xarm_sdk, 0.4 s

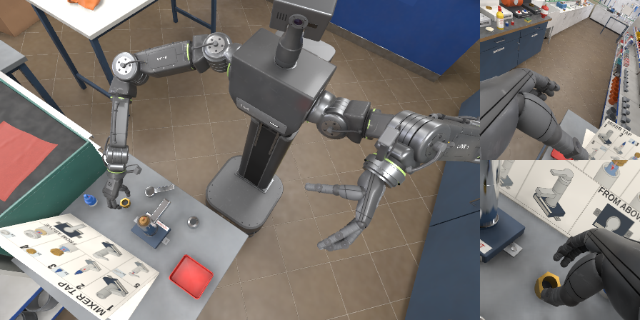R 563 -294 51, 1 22 -98, 100 9 3, 40, tips 12 13 105, 20 66 105, 5 65 105, -8 33 55, -18 33 48. L 449 255 628, 50 -68 -54, -71 -68 21, 81, tips 13 10 103, 18 -89 104, 3 -89 105, -11 -90 102, -24 -88 86. Base. Camera 654 175 1049, -45 -18 -88, -55 83 11
right.set_servo_cartesian([563.5, -293.9, 51.3, 178.4, -12.5, 95.5])
right.set_gripper_position(423)
right.move_thumb(12.3, 12.7, 104.8)
right.move_index(20.3, 65.6, 105.5)
right.move_middle(5.2, 65.3, 105.4)
right.move_ring(-8.3, 33.5, 55.0)
right.move_little(-18.0, 33.1, 48.0)
left.set_servo_cartesian([448.9, 255.4, 628.4, 159.0, -54.8, -28.9])
left.set_gripper_position(850)
left.move_thumb(12.7, 10.3, 103.3)
left.move_index(17.8, -89.0, 104.3)
left.move_middle(3.3, -89.5, 105.3)
left.move_ring(-10.6, -90.1, 102.1)
left.move_little(-23.6, -87.9, 85.7)
base.move(0.0, 0.0, 0.0)

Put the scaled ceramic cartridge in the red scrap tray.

right.set_servo_cartesian([562.3, -258.5, 93.8, 174.2, -26.2, 81.7])
right.move_thumb(12.4, 12.5, 104.8)
right.move_index(20.3, 66.1, 105.5)
right.move_middle(5.1, 65.3, 105.4)
right.move_little(-18.1, 33.1, 49.4)
left.set_servo_cartesian([448.7, 255.4, 628.5, 159.1, -54.8, -28.9])
base.move(-0.1, 0.1, 0.0)
